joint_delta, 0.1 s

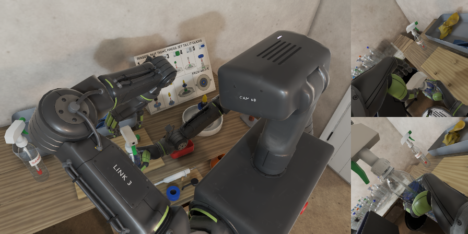R joints 67 35 -108 98 62 20 88, 418 69 945, -34 93 -14, 94 34 -1, 12, tips 15 28 121, 20 60 123, 4 52 124, -12 60 121, -27 86 109. L joints 127 9 -106 101 98 -102 135, 431 35 1140, 1 0 -100, -63 -78 -1, 48, tips 15 -15 124, 21 -78 125, 3 -78 125, -13 -79 122, -28 -81 109. Torso joints 452. Base. Camera -39 350 1694, 48 -55 -68, -75 -67 1

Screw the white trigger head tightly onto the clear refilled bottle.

R500501501502501497498488t503526492i500486495m500493496r500498499l500500500 L508470471457555481565501t500500500i500500500m500501500r500500500l500500500 B500500500
